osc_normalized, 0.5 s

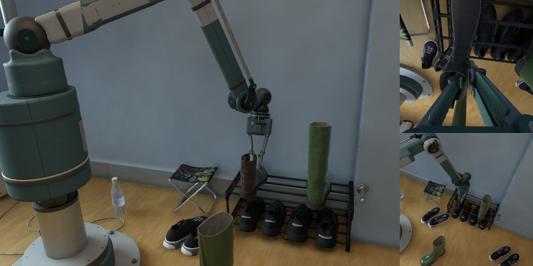R 853 -36 346, -23 -18 -96, 77 -64 -6, 14. Camera 133 -1258 1002, 33 88 -33, 93 -37 -6

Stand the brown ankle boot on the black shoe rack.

[-0.001, -0.002, -0.011, -0.008, -0.001, 0.000, 0.45]
